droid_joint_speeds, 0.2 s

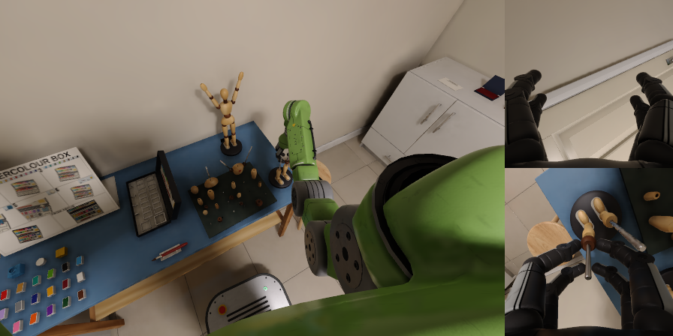R joints 21 15 31 56 133 130 42, 542 -378 864, -1 0 -100, 35 94 0, 17, tips 18 -16 146, 18 17 146, -18 11 145, -18 -12 145. L joints 32 105 60 12 26 -155 53, 338 523 1740, 28 85 -45, -38 -34 -86, 125, tips 18 70 147, 18 -70 146, -18 -70 147, -18 70 147. Torso joints 750. Base. Head -23 56. Camera 99 -27 1585, 52 -22 -83, -39 -92 0

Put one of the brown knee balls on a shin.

[0.00, 0.04, -0.17, -0.02, 0.15, -0.25, 0.15, 0.98, 0.000, 0.000, 0.000, 0.000, 0.000, 0.000, 0.000, 0.000, 0.000, 0.000, 0.000, 0.000, 0.00, 0.00, 0.00, 0.00, 0.01, 0.00, 0.00, 0.01, 0.000, 0.000, 0.000, 0.000, 0.000, 0.000, 0.000, 0.000, 0.000, 0.000, 0.000, 0.000, 0.000, 0.000, 0.000, 0.00, 0.00, 0.00]
